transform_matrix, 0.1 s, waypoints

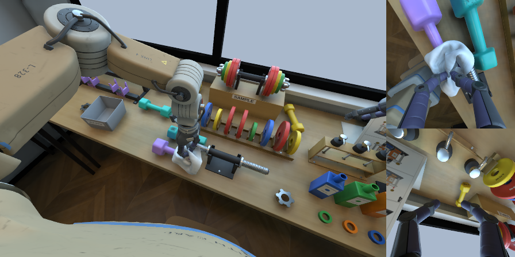R 601 -397 198, 39 14 -91, -34 94 0, 41, tips 0 -29 146, 0 29 147. L 369 125 79, -1 0 -100, 88 -48 -1, 0, tips 0 6 146, 0 -10 147. Base. Head 18 52. Camera 91 20 598, 59 19 -79, 30 -95 0
right matrix: -0.857 -0.342 0.385 0.601 -0.312 0.940 0.140 -0.397 -0.410 0.000 -0.912 0.198; gripper: 0.041; thumb: 0.000 -0.029 0.146; index: 0.000 0.029 0.147
left matrix: 0.475 0.880 -0.007 0.369 0.880 -0.475 -0.001 0.125 -0.005 -0.006 -1.000 0.079; gripper: 0.000; thumb: 0.000 0.006 0.146; index: 0.000 -0.010 0.147
base: 0.000 0.000 0.000
head: 0.308 0.904

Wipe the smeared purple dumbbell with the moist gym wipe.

right matrix: -0.857 -0.342 0.385 0.601 -0.313 0.940 0.139 -0.396 -0.410 -0.001 -0.912 0.199; gripper: 0.042; thumb: 0.000 -0.030 0.146
left matrix: 0.481 0.877 -0.007 0.367 0.877 -0.481 0.000 0.111 -0.003 -0.006 -1.000 0.075; thumb: 0.000 -0.026 0.124; index: 0.000 0.036 0.112
